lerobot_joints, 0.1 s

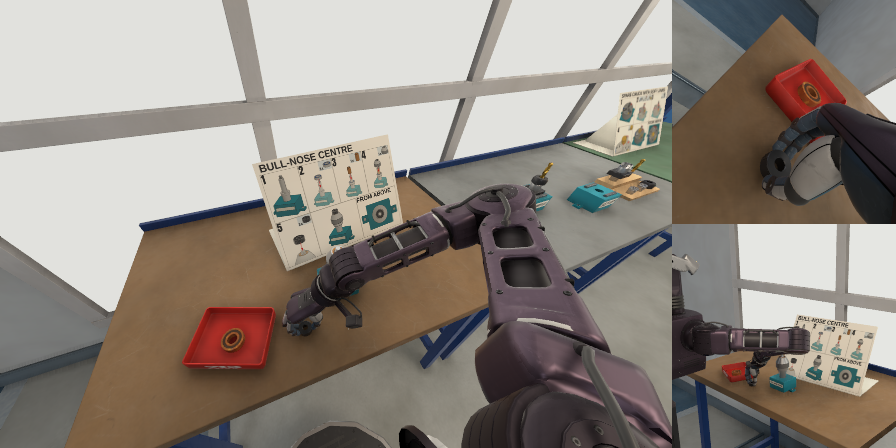R joints 89 49 -116 128 69 -33 5, 356 -44 19, 0 0 -100, 17 98 0, 24, tips 13 21 104, 20 57 105, 5 58 105, -8 33 53, -17 33 48. Torso joints 621. Base. Camera 129 -32 529, 69 -26 -67, -36 -93 0
{"j1.pos": 89.2, "j2.pos": 48.6, "j3.pos": -116.2, "j4.pos": 128.0, "j5.pos": 69.1, "j6.pos": -32.6, "j7.pos": 4.9, "grip.pos": 29, "thumb_x.pos": 12.8, "thumb_y.pos": 21.1, "thumb_z.pos": 104.1, "index_x.pos": 19.8, "index_y.pos": 57.0, "index_z.pos": 105.2, "middle_x.pos": 5.1, "middle_y.pos": 57.8, "middle_z.pos": 105.1, "ring_x.pos": -8.1, "ring_y.pos": 33.5, "ring_z.pos": 53.0, "little_x.pos": -17.5, "little_y.pos": 32.8, "little_z.pos": 47.9, "t1.pos": 620.9, "forward.pos": 0.0, "left.pos": 0.0, "turn_left.pos": 0.0}

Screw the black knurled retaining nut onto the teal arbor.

{"j1.pos": 94.0, "j2.pos": 49.8, "j3.pos": -114.8, "j4.pos": 130.4, "j5.pos": 75.2, "j6.pos": -34.9, "j7.pos": 3.4, "grip.pos": 11, "thumb_x.pos": 13.7, "thumb_y.pos": 35.2, "thumb_z.pos": 100.3, "index_x.pos": 19.0, "index_y.pos": 50.7, "index_z.pos": 103.6, "middle_x.pos": 5.0, "middle_y.pos": 49.9, "middle_z.pos": 102.3, "ring_x.pos": -8.1, "ring_y.pos": 33.5, "ring_z.pos": 51.0, "little_x.pos": -17.1, "little_y.pos": 32.8, "little_z.pos": 46.1, "t1.pos": 621.0, "forward.pos": 0.0, "left.pos": 0.1, "turn_left.pos": 0.0}
